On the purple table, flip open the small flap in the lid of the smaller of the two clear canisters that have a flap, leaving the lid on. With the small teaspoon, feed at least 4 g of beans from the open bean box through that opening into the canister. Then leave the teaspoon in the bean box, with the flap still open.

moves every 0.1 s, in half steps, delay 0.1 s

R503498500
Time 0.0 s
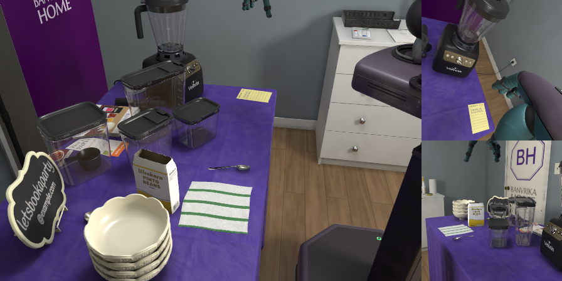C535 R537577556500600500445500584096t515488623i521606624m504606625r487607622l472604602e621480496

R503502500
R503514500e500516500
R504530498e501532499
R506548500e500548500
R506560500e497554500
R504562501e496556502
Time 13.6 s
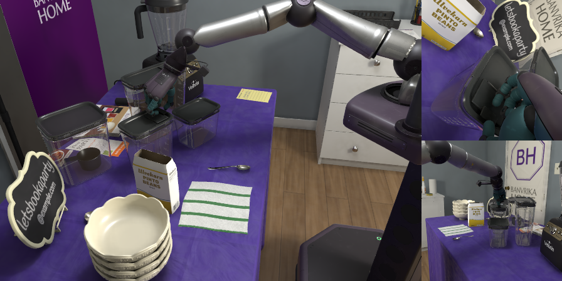C535 R458641502486597518432504426013t518528607i517567607m507544574r490540566l479539559e567570527

R503508500
hold
Rt500499502i500500501
hold
Rt500498502
Rt500504501i500495500
hold
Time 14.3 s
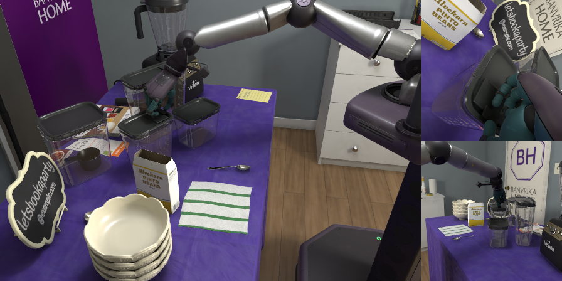C535 R458642502486597518432503426012t517528605i517566608m507544574r490540566l479539559e567571527

Ri501495500
Ri501495500
Rt501498501
Ri500496500
Ri500496500
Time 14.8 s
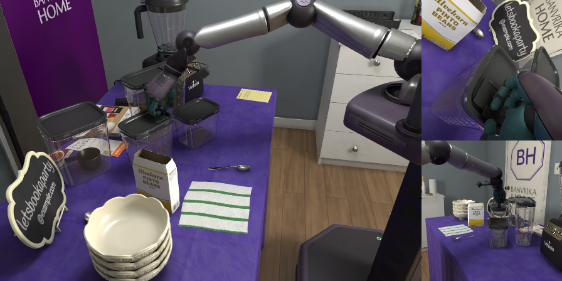C535 R458642502486597518432503426007t517529605i519558607m507544574r490540566l479539559e567571527

Ri500496501
Rt500502500i500499499
Rt501510497i501493495m500500498r500500498l500500498
Rt502517493i503487490m500500497r500500497
Rt502518492i504482488m500500497l500500497
Rm500500497r500500497
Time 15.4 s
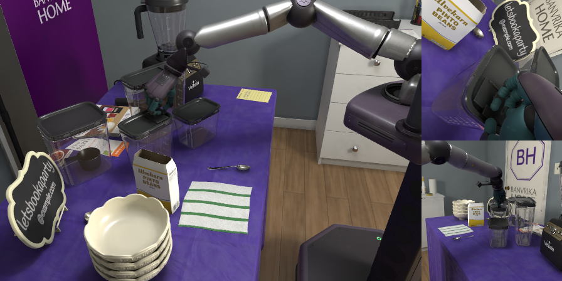C535 R458642502486597518432503426005t517532606i518559608m507544571r490540564l479539558e567571527

Rm500500497r500500497l501501497
Ri504481487m500500497r500500497
hold
Rm500500497r500500497l500500498
hold
Ri504480486m500500497r499501497l500500498
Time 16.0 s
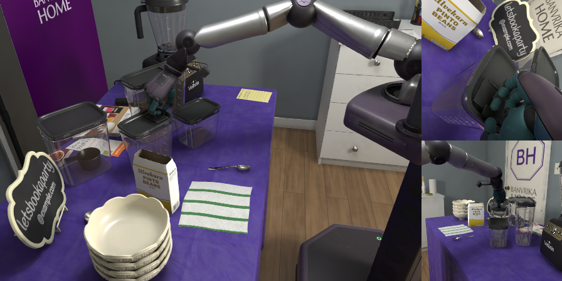C535 R458641502486597518432503426004t517532606i518559608m507544567r491540560l479540554e567571527

hold
R503508497501500499500
R503506497504500496500m500501499r500501499l500501499
R503504497510500492500
R501502496515500486500
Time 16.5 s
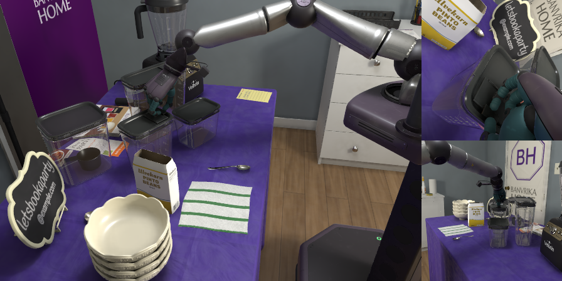C535 R458641502487597519432505426004t517532606i519559608m507544563r490541557l479541552e567571526

R500498494520500483500m500501499r500502499l500501499
R500494494523500480500
R500490494524500479500t501517489i503482487
R498484493524500479500
R498480493523500480500
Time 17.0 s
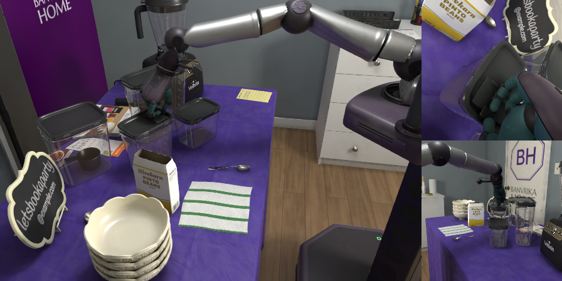C535 R457641502499595532434524429005t518531608i519557608m507545562r490543556l478542550e562571516

R500482492519500485500
R501484493512500489500
Ri503483489
R504494498503500497500t500512491i502487492
Rt500507494i501491495m500500499r499501499
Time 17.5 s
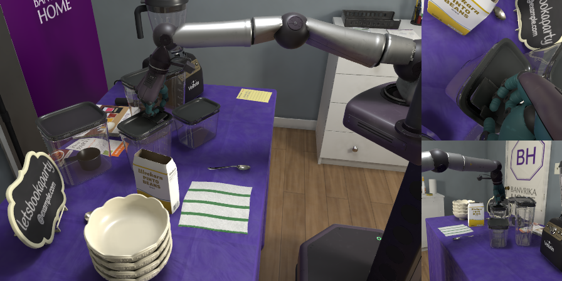C535 R457638501508591542437537432005t517532608i518558608m507545562r490543556l478542550e556578503

Rt500506494
hold
R504496498m500500501
R503494497
R501492496r500500501
R500490494
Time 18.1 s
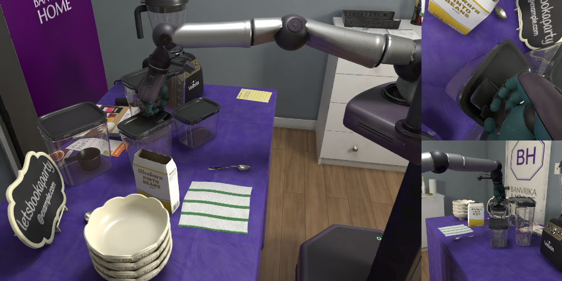C535 R457637502509590542437538432005t517532607i518558608m507545562r489544555l478542550e556579502

R500490494
hold
hold
hold
hold
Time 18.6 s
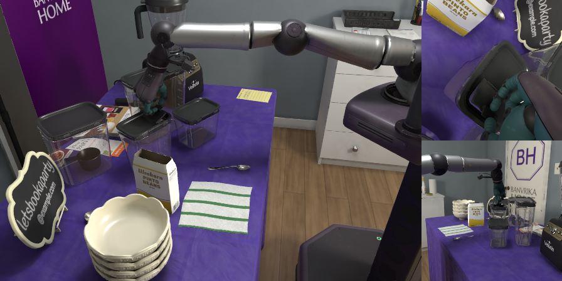C535 R456636501509590542437538432005t517532607i518559609m507546563r490544556l478542550e555581499

hold
hold
R507498498
hold
hold
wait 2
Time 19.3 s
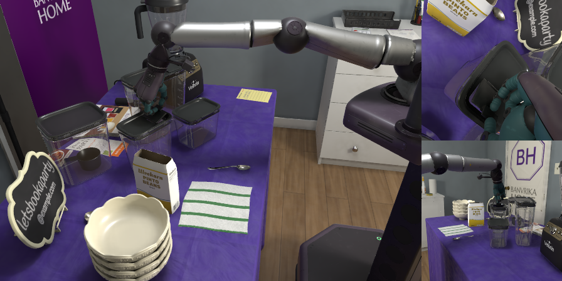C535 R456636501509590542437538432005t517532607i518559609m507546563r490544556l478542550e555580499

Rt500504498i501494497
Rt500501500i500499500
Rt500498500i500502500
Rt500496501i500504500
Rt500492499i499510499m500499502r500499501l500499501
Rt500492499i499508499m500499505r500500503l501497503
Rt500498499m500500506r500499504l500499504
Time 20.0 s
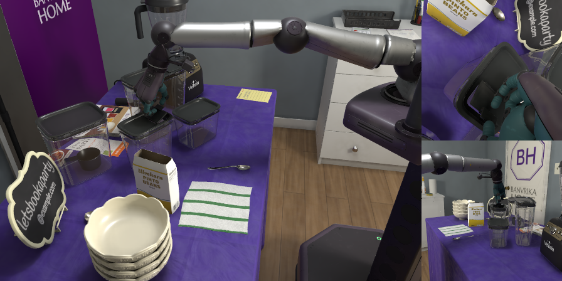C535 R456636501508590542437538432014t517526607i518565608m507545564r490543557l478541551e555580500

Ri500501500m500500506r500498507l501498504
Rt500503500m500500505l501499505
Rm500499505r500500502
Rr500500502l500501503
Rl500500502
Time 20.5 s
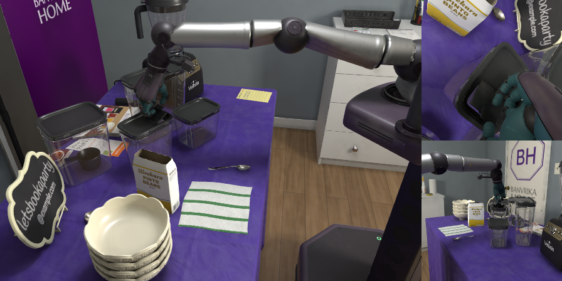C535 R456636501508590542437538432015t517526607i517568608m507544573r490541564l479539558e555580500

Rr500499502
hold
R504498501500500503500t499491501i498509500
R504496501497500506500t498490501
R504492501494500513500i499507499
R506486500487498523500t500497499
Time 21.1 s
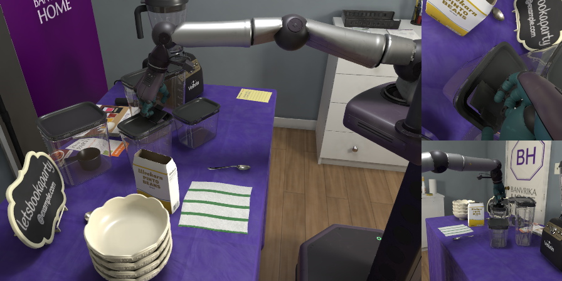C535 R456636501507591542437536432027t516518607i516576608m507544574r490541566l478539559e556578501

R508484500483498531500
R508482500481496536500
R509488502481498536500
R509502502483498531500
R510514507488498522500e527498554
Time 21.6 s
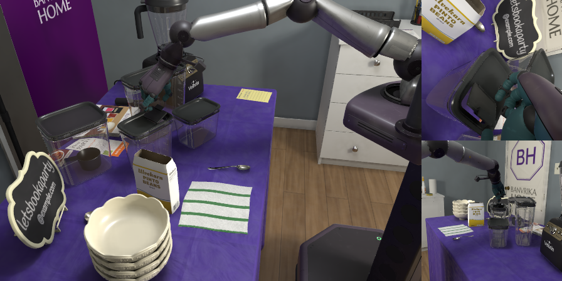C535 R456634501485594531432513428029t516517607i516577607m507544574r490540566l479539560e565564518

R510520507
R509516505
R506508503499500501500
hold
hold
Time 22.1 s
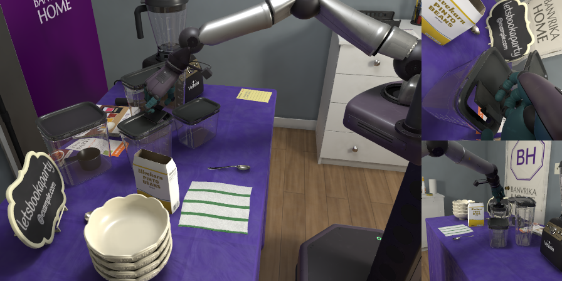C535 R457637501478594527432505427029t516517607i516577607m507544574r490540566l479539560e569564526

R503504500
R503508497
R500518494
R497522492
R494518489
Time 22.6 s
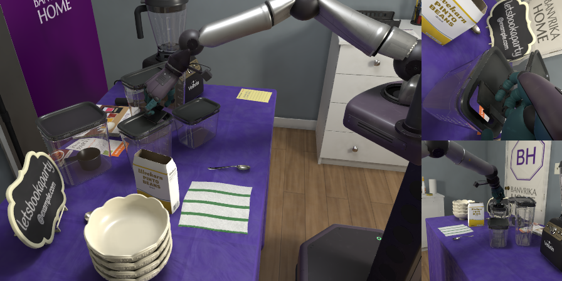C535 R457639501478594527432505427029t516517607i516577607m507544574r490540566l479539560e569564526

R491506486
R491496486
R492488488
R495484490
R497480492
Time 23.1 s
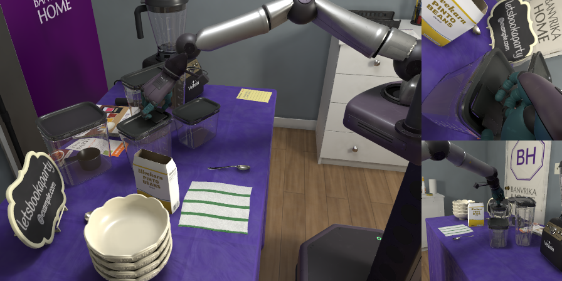C535 R454640499478594527432505427029t516517607i516577607m507544574r490540566l479539560e567567523

R497478492
R497478492t500499500
R494478492
R494482492
R495484493
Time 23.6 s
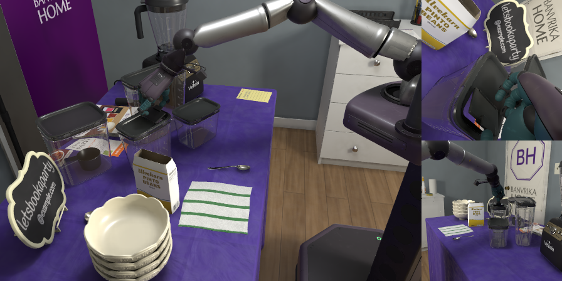C535 R453636497478594527432505427029t516516607i516577607m507544574r490540566l479539560e566566521

R498490493
hold
hold
Rt500501500
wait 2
R504502501
R504508501
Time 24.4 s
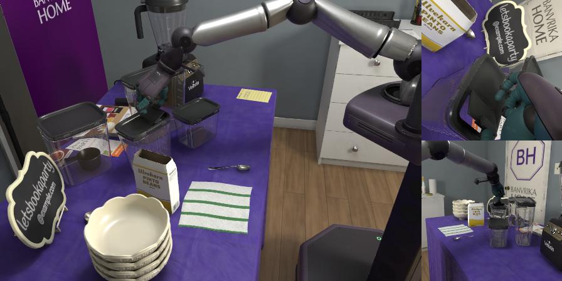C535 R452635496478594527432505427029t516517607i516577607m507544574r490540566l479539560e565566520

R507518504
R507526504
R501528499
R495520490
R489504482
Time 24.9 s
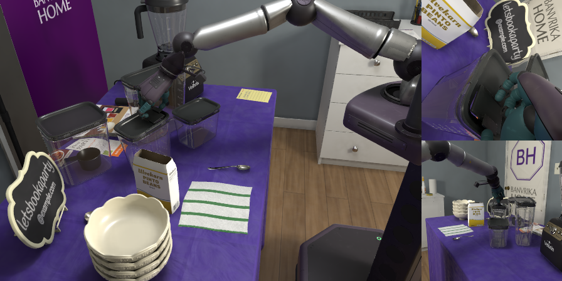C535 R452639497478594527432505427029t516517607i516577607m507544574r490540566l479539560e565567521

R488484481
R488474481
R488472481
R485476478
R482480478
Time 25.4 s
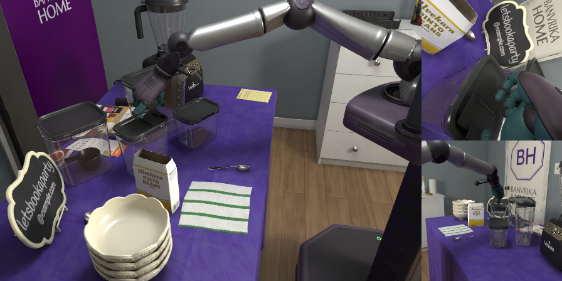C535 R449637493478594527432505427029t516517607i516577607m507544574r490540566l479539560e563569517

R479486476
R479492473
R479498473
R480500474
R486500479
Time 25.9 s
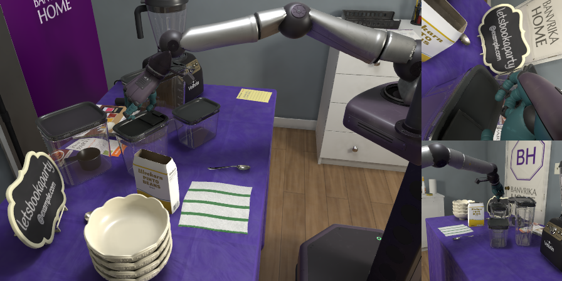C535 R444635488478594526432505427029t516517607i516577607m507544574r490540566l479539560e559573510

R494490486
R504460498
R512428508
R513418512
R513430509
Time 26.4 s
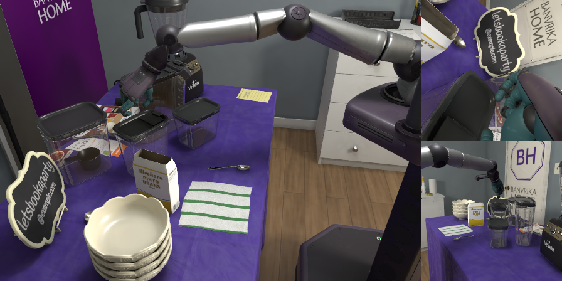C535 R443628486478594527432505427029t516517607i516577607m507544574r490540566l479539560e558573506

R507458504
hold
hold
hold
R506498500
hold
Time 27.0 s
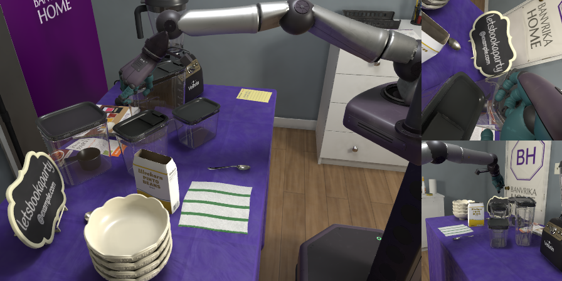C535 R444621487478594527432505427029t516517607i516577607m507544574r490540566l479539560e559569506

hold
R509504505499500499500t501506499i501494500
R515512511i501490501
R525524523496500496500i501495501
R536536532494498495500t500502500i500495500
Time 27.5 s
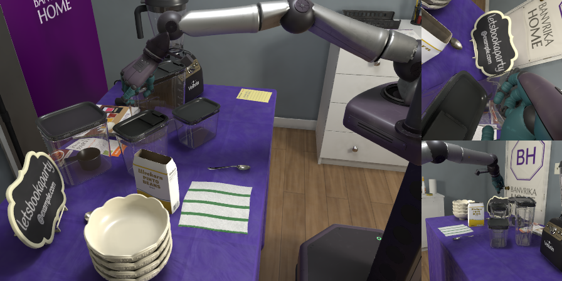C535 R445623488479594526432505427020t517522606i517570608m507544574r490540566l479539560e560568508

R542546540491498495500e520502564
R545552543491498495500e522506565
R542552540493500496500t500503500i500499500e522510560
R539550535494500495500
R528544525496498496500t500501500
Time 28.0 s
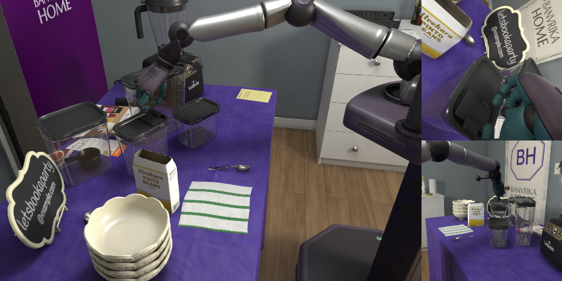C535 R453633497482596521433504426016t517525606i517567608m507544574r490540566l479539560e565568520

R518538516t501501499i501496498m500500499r500500499l500501499
R510534507t501501500i500500499m499500500r500500501l500501500
R506528503t500503499i500498499r500499500
R504522501t500501501i500502501m500500501r500500501l501500501
R503512500i500501501
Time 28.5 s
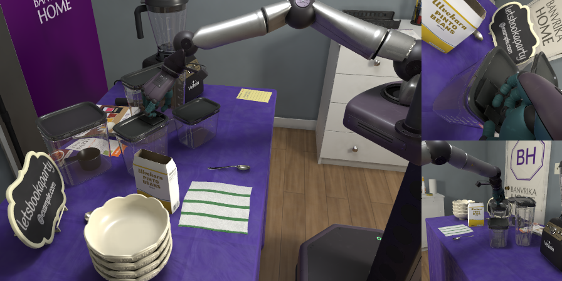C535 R456641499484597519434503425012t517528606i518565607m506544574r490540566l478540559e566571525

hold
Ri499502502
hold
Ri499503502
hold
Rt500505500i500497502
hold
R503506500i500496501
Rt500500499i501495500
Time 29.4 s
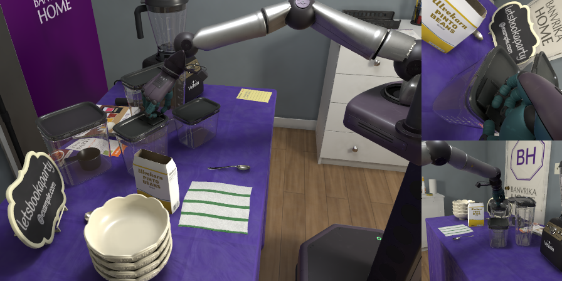C535 R456642499483597519434503425009t517529607i518563607m506544574r490540566l479539560e566571525

Ri500500501
Rt501508496i501494498m500500499r500500498l500500499
Rt501517492i502489494m500500497r500500497l500500497
Rt502522489i503484491r500500497
Rt502521489m500500497r500500497l501500497
R504506498t502521488i503482490m500500497r500500497
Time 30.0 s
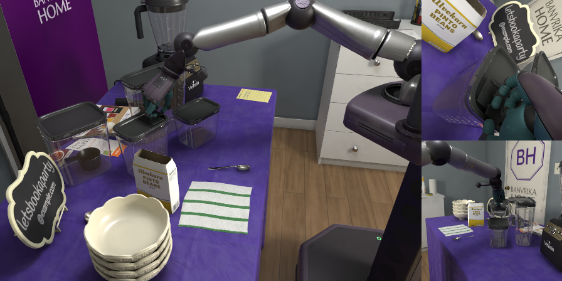C535 R456642499483597519433503425008t519529607i519562607m506544571r490540563l479539557e566571525

Rm500500497r500500497l501501498
R507506498501500499500m500500497r500500497l500500498
R506506500
Rm500500497r500501497l500500498
hold
Rm500500497r500501498l500501498
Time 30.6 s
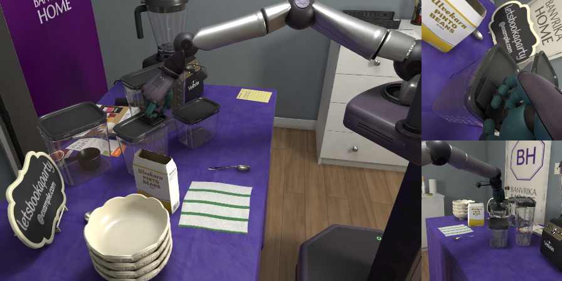C535 R456642499483597519433503426008t518530607i519562607m506544567r490540559l479540554e566571525

hold
R504504498503500497500
R504502498504500496500m500501499r500501499l500501499
R503500497510500492500
R503494497514500488500
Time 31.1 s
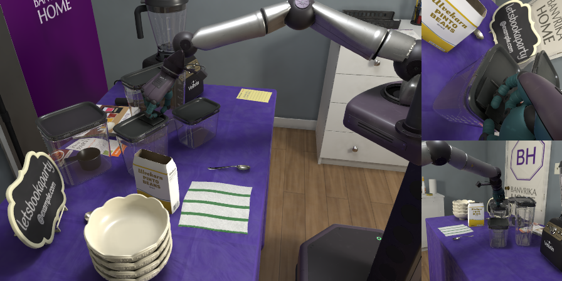C535 R456642499485597520433505426009t518530608i519562607m506544563r490542557l478541551e565571524

R501490496519500485500t502521487r499501499
R501488496520500483500
R500484494522500482500
R500482494520500483500t501520487i502486493
R498482493518500486500t500518488i501489495m500500499
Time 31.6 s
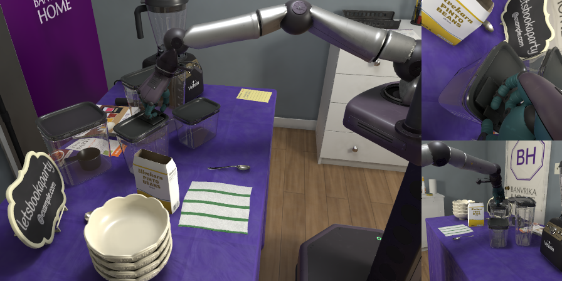C535 R456640499496595532435521427009t520529609i519560606m506545563r490543556l478542551e561572515

R498482490515500489500t500520487i501487494r500501500
R495480490510500492500t500507497i500493498
R495480488507500495500t500509496i501492497
R498484490t498497504i499500505m500499512r500497510l501497509
R500488492t498498503i499499504
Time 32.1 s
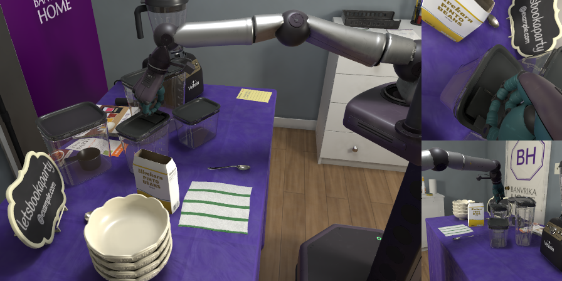C535 R454636498502592539437532429000t519541604i520552605m506545563r490543556l478541551e557576504

R503492497501500499500t499502502
Rt500502500
Rt502509495i502492495m500500499r500500499l500501499
Rt501507496m500500497r500500497l501500497
Rt500503498i500496498r500500498l501500498
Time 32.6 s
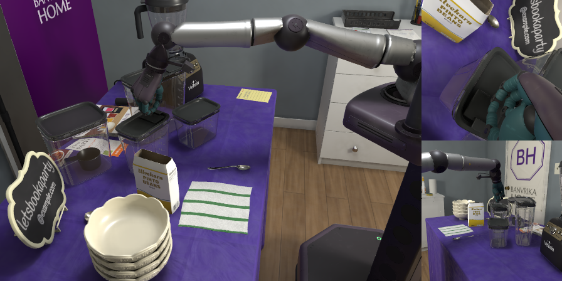C535 R454635497503592540437533429000t518541606i521551608m507544573r490540565l479539559e556578500

R504498501499500501500t500500499i499499498
R506500503496498504500t500493500i498507500m500500501r500500501l500500501
R506500508490496508500t500488501i499515500m500500503r500500502
R508502512485492511500t500488501i498514501l500500502
R508502515482492514500t500493500r500500502
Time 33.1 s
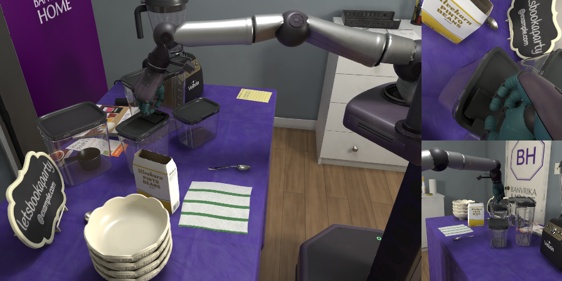C535 R454636498500593537437529428006t517532607i519561608m507543573r490540565l479539559e557576503

R508504515481490515500
R509504517480490517500
R509506517480490517500
R508512515481492515500
R506518511484494512500
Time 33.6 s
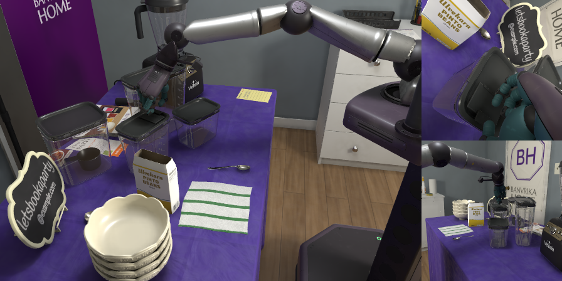C535 R455637501487596523441511420013t518528606i518567608m507544574r490540566l479539560e562572518

R505522507489496509500
R504522504
R504518501
R503514500
R503508500
